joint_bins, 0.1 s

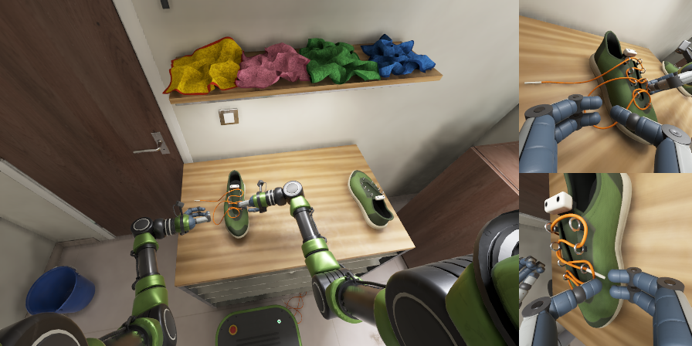R joints -3 7 79 74 -80 73, 544 -19 955, 23 53 -81, 11 -85 -52, 8, tips 0 -13 129, 12 12 131, -12 12 131. L joints 18 4 75 81 -102 27, 541 143 973, 55 -67 -50, -52 -74 41, 10, tips 0 14 130, 12 -13 130, -12 -13 131. Torso joints 790. Base. Camera 107 -10 1787, 59 -9 -80, -15 -99 0

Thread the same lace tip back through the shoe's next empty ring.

127 128 128 128 128 129 16 128 128 128 128 128 128 128 128 128 128 128 128 128 128 128 21 128 128 128 128 128 128 128 128 128 128 128 128 128
